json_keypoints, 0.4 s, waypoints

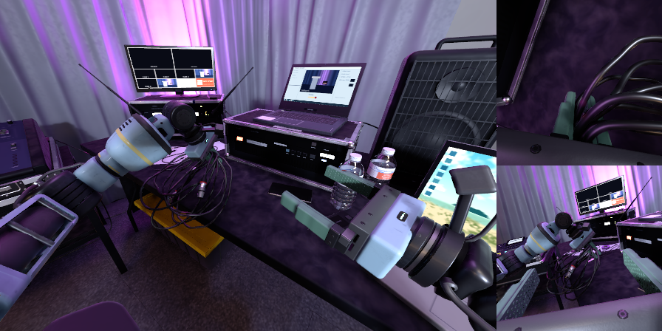R 494 96 236, 28 96 7, 96 -28 0, 110. L 644 457 106, 49 -12 -87, -87 -21 -46, 12. Head 34 28. Camera 246 51 396, 73 50 -48, 56 -83 0
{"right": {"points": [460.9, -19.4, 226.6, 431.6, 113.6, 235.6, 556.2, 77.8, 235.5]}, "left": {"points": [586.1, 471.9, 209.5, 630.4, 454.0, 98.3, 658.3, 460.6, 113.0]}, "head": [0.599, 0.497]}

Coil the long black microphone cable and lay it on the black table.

{"right": {"points": [460.8, -19.5, 226.6, 431.5, 113.4, 235.6, 556.1, 77.7, 235.5]}, "left": {"points": [685.5, 468.9, 162.7, 740.0, 453.6, 56.4, 756.8, 458.3, 66.2]}, "head": [0.596, 0.497]}
